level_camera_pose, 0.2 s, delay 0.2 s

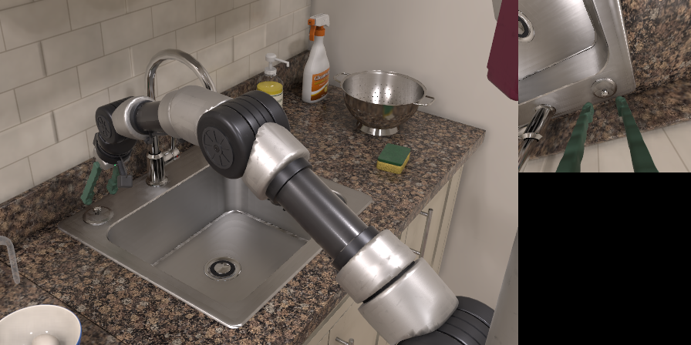R -329 730 1095, -34 86 37, -74 0 -68, 44. Camera 977, 1 52 85, 100 -2 0
R418682524466586537426500432044

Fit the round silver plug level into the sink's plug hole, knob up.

R417683523466586537427500432044
